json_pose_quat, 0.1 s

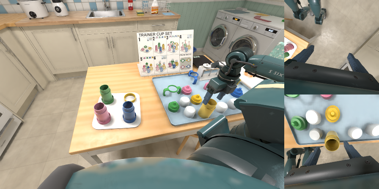R 235 -517 127, -1 1 -100, -20 -98 -1, 76. L 262 361 372, 0 0 -100, 0 100 0, 110. Base. Head -32 45. Camera 98 -43 526, 60 -37 -71, -53 -85 0
{"right": {"position": [0.235, -0.517, 0.127], "rotation": [0.004, -0.995, 0.099, 0.005], "gripper": 0.076}, "left": {"position": [0.262, 0.361, 0.372], "rotation": [0.000, 0.000, 1.000, 0.000], "gripper": 0.110}, "base": [0.000, 0.000, 0.000], "head": [-0.554, 0.787]}

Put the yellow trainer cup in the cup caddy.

{"right": {"position": [0.234, -0.518, 0.095]}}
